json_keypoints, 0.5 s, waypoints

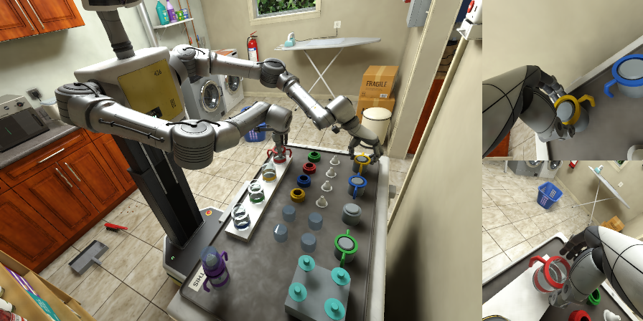R 512 230 98, 1 0 -100, -35 94 0, 75, tips 11 5 134, 25 97 135, 6 97 135, -11 97 131. L 835 303 64, 0 0 -100, -100 -3 0, 52, tips 13 -17 134, 25 -86 135, 6 -85 135, -11 -80 131. Base. Camera 841 -505 658, -48 64 -60, 85 49 -16
{"right": {"points": [510.8, 229.8, 217.6, 528.7, 185.4, 97.7, 495.6, 274.6, 97.5], "thumb": [11.2, 5.3, 134.0], "index": [25.3, 96.6, 135.2], "middle": [6.4, 96.9, 135.3], "ring": [-11.2, 97.5, 131.4]}, "left": {"points": [834.5, 303.4, 184.2, 798.5, 302.3, 64.2, 870.8, 304.4, 64.2], "thumb": [13.1, -17.1, 134.0], "index": [24.7, -86.0, 135.2], "middle": [6.3, -85.4, 134.9], "ring": [-11.1, -79.8, 131.3]}, "base": [0.0, 0.0, 0.000]}

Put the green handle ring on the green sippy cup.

{"right": {"points": [555.6, 185.4, 258.1, 563.6, 137.6, 138.3, 550.4, 232.5, 137.9], "thumb": [11.4, 5.1, 133.9], "index": [25.2, 97.0, 135.2], "middle": [6.3, 96.6, 135.3], "ring": [-11.1, 98.2, 131.4]}, "left": {"points": [827.2, 298.9, 238.2, 798.4, 298.0, 118.1, 856.3, 299.7, 118.2], "thumb": [13.1, -28.2, 133.0], "index": [23.9, -78.8, 134.5], "middle": [6.3, -81.6, 134.3], "ring": [-11.1, -79.6, 131.3]}, "base": [0.0, 0.1, 0.000]}
